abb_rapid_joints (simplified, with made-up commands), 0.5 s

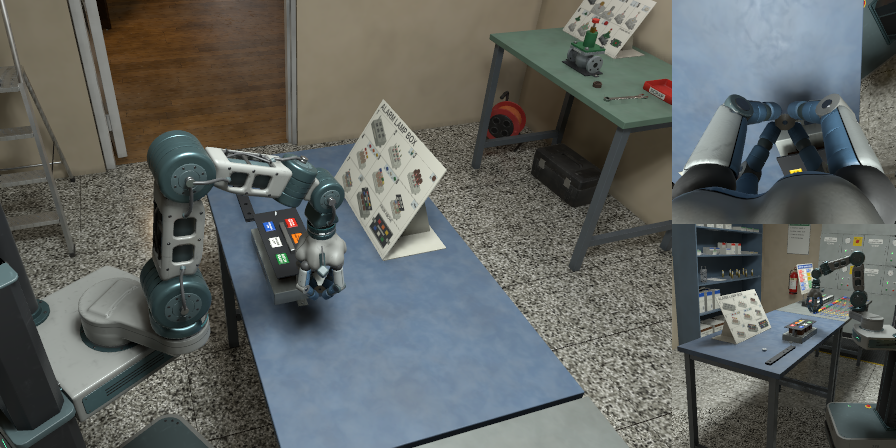R joints 70 -49 2 120 0 58 -112, 403 -270 136, 0 -1 -100, 0 100 -1, 19, tips 0 -18 157, 19 0 157, 0 21 157, -19 0 157. Torso joints 593. Base. Camera -320 -921 1045, 61 52 -60, 67 -75 3
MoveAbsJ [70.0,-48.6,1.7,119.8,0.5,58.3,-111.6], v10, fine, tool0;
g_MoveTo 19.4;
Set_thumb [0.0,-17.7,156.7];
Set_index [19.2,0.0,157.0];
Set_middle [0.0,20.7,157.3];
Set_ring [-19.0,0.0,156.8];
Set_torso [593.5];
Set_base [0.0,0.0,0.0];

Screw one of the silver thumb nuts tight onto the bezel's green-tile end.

MoveAbsJ [61.8,-57.5,3.2,119.5,0.1,57.3,-131.5], v300, fine, tool0;
g_MoveTo 4.5;
Set_thumb [0.0,-7.1,151.5];
Set_index [2.5,0.0,148.9];
Set_middle [0.0,2.5,148.0];
Set_ring [-3.2,0.0,148.7];
